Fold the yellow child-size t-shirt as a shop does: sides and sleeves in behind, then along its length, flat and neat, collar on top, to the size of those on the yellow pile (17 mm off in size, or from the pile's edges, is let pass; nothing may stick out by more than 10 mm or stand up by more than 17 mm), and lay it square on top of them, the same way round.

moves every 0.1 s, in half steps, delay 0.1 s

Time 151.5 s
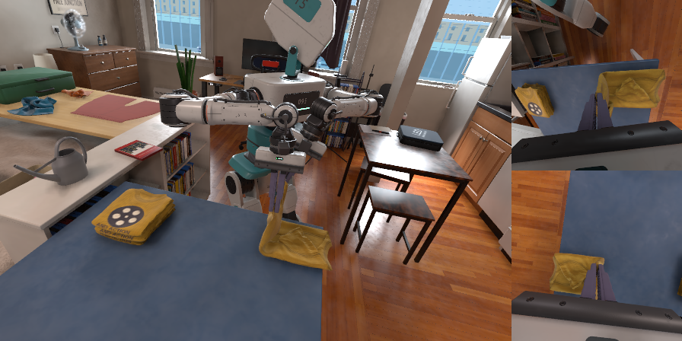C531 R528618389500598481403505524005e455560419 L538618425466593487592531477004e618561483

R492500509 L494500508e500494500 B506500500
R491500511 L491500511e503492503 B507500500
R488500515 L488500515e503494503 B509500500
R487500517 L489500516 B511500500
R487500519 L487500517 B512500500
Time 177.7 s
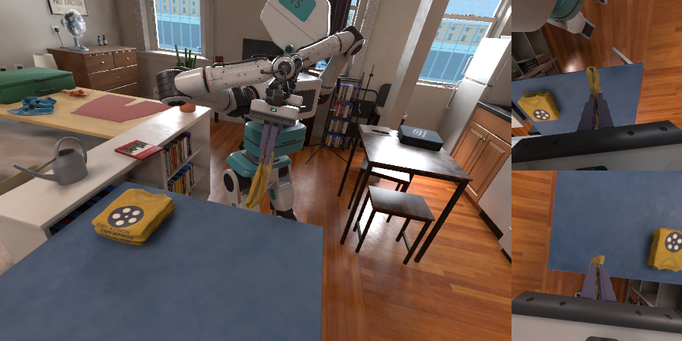C531 R515594421491599486403495525006e447547435 L524594453487595471597505475006e588511520

B444500500
B450500499
B459500499
B469500500
B480500500
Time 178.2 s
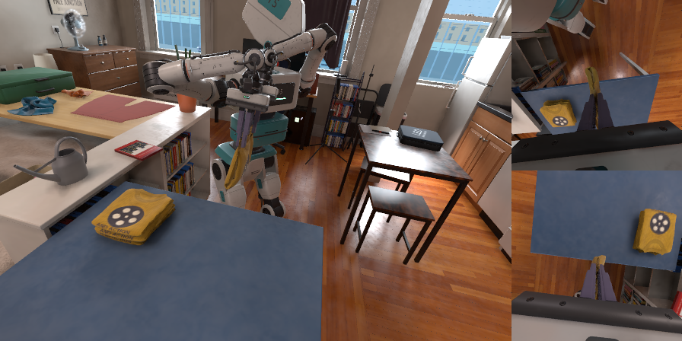C531 R499594444491599486403495525006e432547456 L507594476488595471597505475006e573511540

hold
B499500496
B501500489
B500500479
R497500503 B500500470
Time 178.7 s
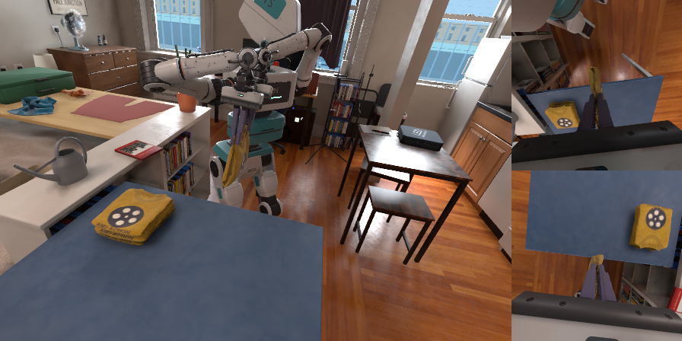C531 R494594446491599486404495528006e427547460 L503594478487595472596505473006e571511540

B500500462
B500500455
B499500448
R498498501 L498500501 B499500441
B500500435
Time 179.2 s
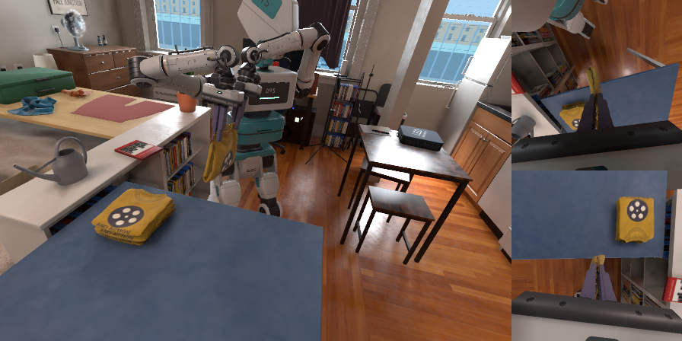C531 R474594451489599488410495543006e409547478 L489594481482595474590505457006e565511529

B500500430
L500500500500502500500 B500500426
R498500501 B500500423
L498498501 B500500421
B500500420
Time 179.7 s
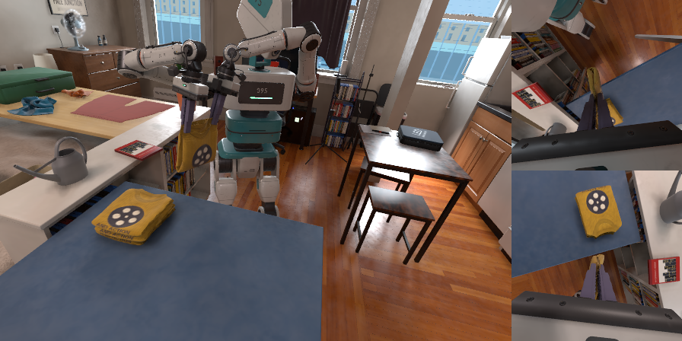C531 R443594466486599491425495566006e387547510 L466594491476595480574505433006e552512515

B500500419
B500500420
B500500422
R500500500502502499500 B500500426
B500500429
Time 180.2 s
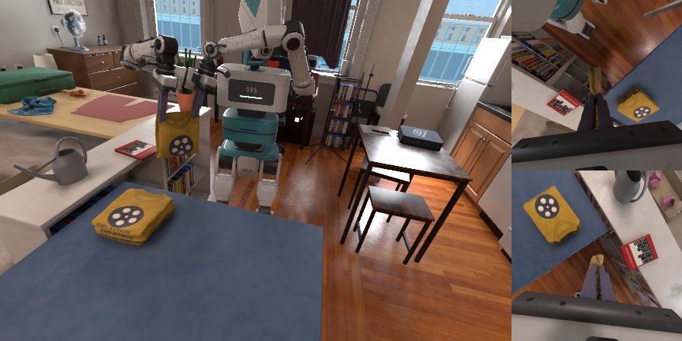C531 R416594491484599496449495586006e376547550 L445594508471595488550505414006e535512505

B500500434
R502500499501500502500 B500500439
L502500499 B500500446
B500500453
B500500461
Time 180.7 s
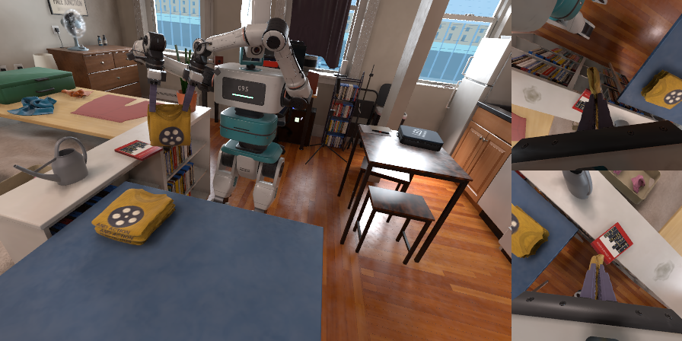C531 R401594515484599501471495596006e376547579 L433594525469595495529505404006e521512501

B500500468
B500500477
B500500486
R501498497 L501500497 B501500494
B510500499
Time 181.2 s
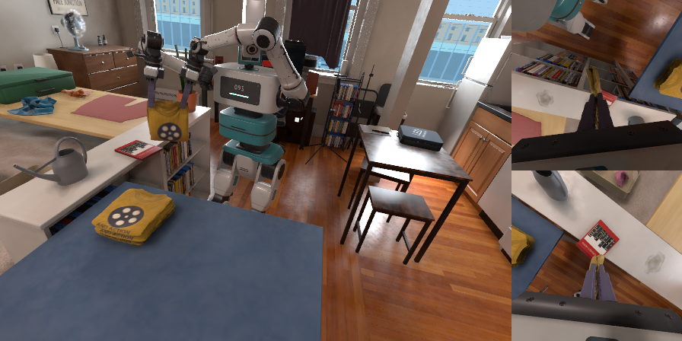C531 R397594525484599502480495598006e378547590 L430594532469595498520505402006e516512500

B524500501
L496502495502500499500 B535500501
L496502495 B537500500
B527500500
B511500500
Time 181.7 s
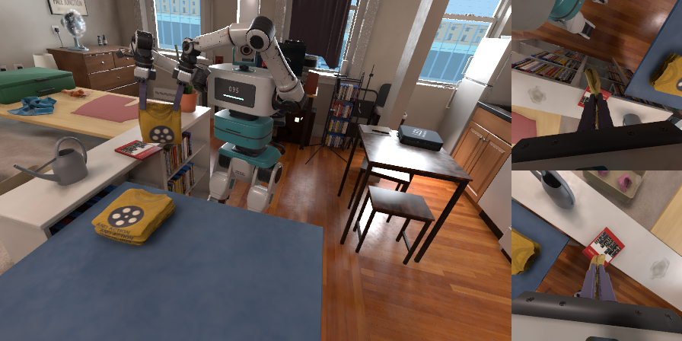C531 R390594511484599503480494598006e370547575 L422594518469595499520506402006e509512486

R504498505498500501500
hold
hold
hold
hold
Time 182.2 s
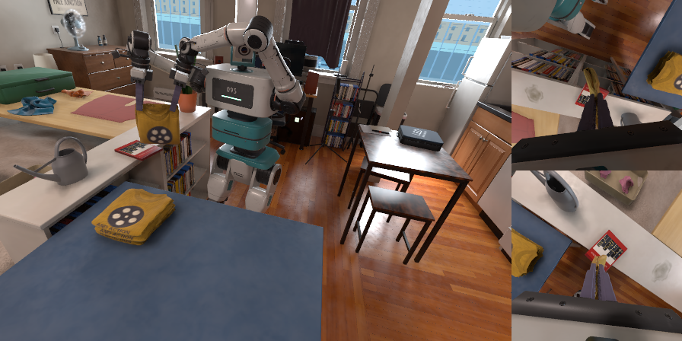C531 R390594511483599502480495598006e370547575 L422594518469595499520505402006e509512486

hold
hold
hold
hold
hold
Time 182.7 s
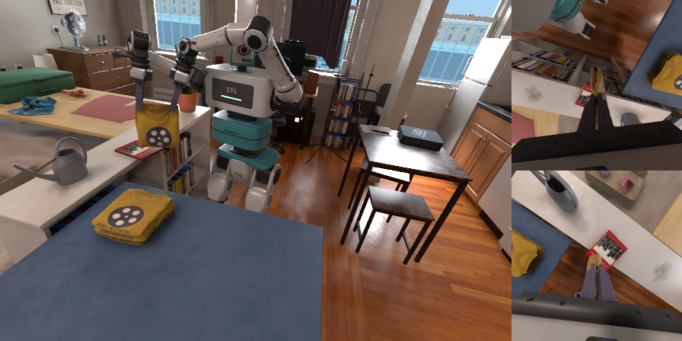C531 R390594511484599502480495598006e370547575 L422594518469595499520505402006e509512486

hold
hold
hold
hold
hold
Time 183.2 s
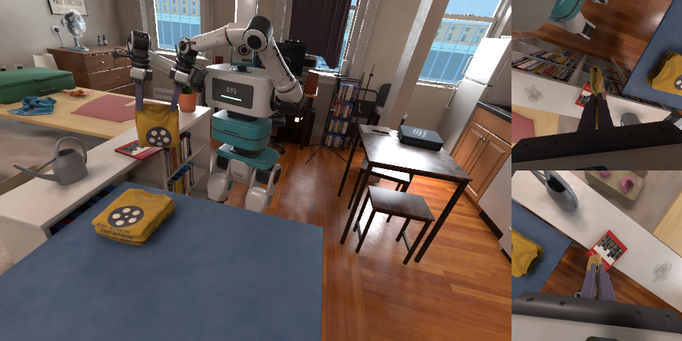C531 R390594511484599502480495598006e370547575 L422594518469595499520505402006e509512486

hold
hold
hold
hold
hold
